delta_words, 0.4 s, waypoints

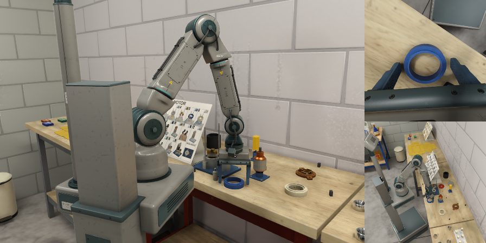R 186 480 1041, 0 100 0, -98 0 18, 94. Base. Camera 500, -1 22 97, 100 3 0

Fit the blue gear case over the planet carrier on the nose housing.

R down 3 tipaway 0 B500500500
